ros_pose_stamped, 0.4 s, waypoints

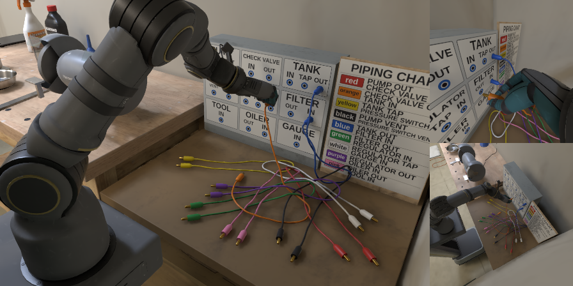R 600 -74 198, 68 6 -74, 11 -99 2, 3, tips 16 28 104, 15 48 105, 6 38 53. Base. Camera -119 -434 550, 69 51 -51, 59 -81 -1
pose: {position: {x: 0.6003, y: -0.0736, z: 0.1983}, orientation: {x: -0.930, y: -0.054, z: -0.363, w: 0.010}}
gripper: {position: 0.0028}
thumb: {thumb_x: 0.0164, thumb_y: 0.0277, thumb_z: 0.1042}
index: {index_x: 0.0149, index_y: 0.0482, index_z: 0.1055}
middle: {middle_x: 0.0057, middle_y: 0.0380, middle_z: 0.0530}
base: {forward: 0.0000, left: 0.0000, turn_left: 0.000}

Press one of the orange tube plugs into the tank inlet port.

pose: {position: {x: 0.6234, y: -0.0914, z: 0.2358}, orientation: {x: -0.934, y: 0.006, z: -0.357, w: 0.000}}
gripper: {position: 0.0000}
thumb: {thumb_x: 0.0164, thumb_y: 0.0356, thumb_z: 0.1023}
index: {index_x: 0.0143, index_y: 0.0390, index_z: 0.1023}
middle: {middle_x: 0.0057, middle_y: 0.0380, middle_z: 0.0529}
base: {forward: 0.0001, left: 0.0000, turn_left: 0.000}
